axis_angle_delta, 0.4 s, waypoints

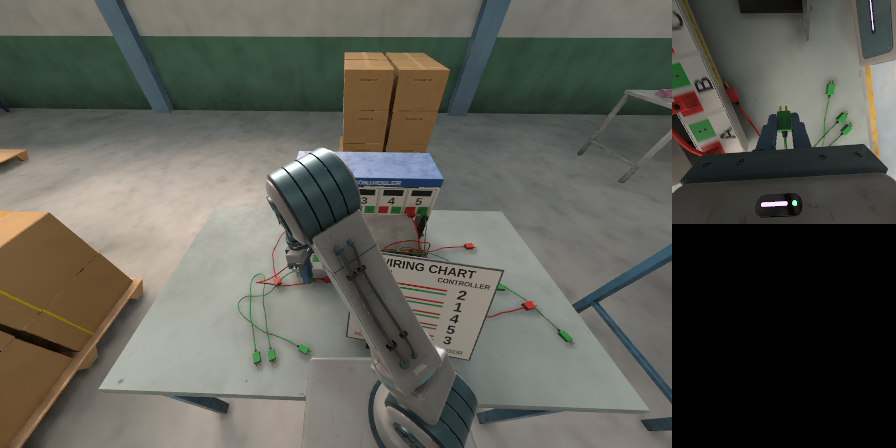R 396 247 140, -30 -15 -94, -94 22 27, 19. Base. Camera 5 151 766, 71 1 -70, 1 -100 0

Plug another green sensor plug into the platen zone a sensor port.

position: 9.1 -0.3 4.8; rotation: 0.94 -0.33 0.10 28.6; gripper: 0.0
base: 0.0 0.0 0.0
